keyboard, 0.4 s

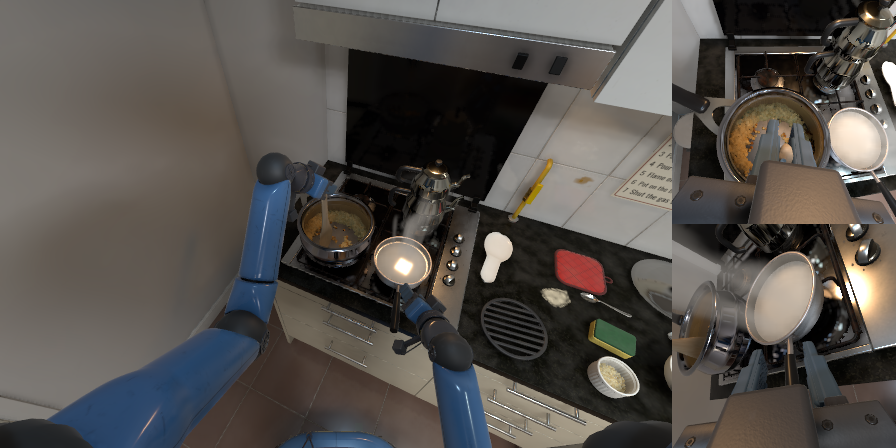R 197 710 356, -8 57 82, 76 56 -32, 42. L -19 545 586, 45 70 55, 77 0 -64, 14. Base. Head 0 50. Camera 911, 0 77 64, 100 0 0

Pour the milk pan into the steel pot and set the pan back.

L> d58 s17 x13
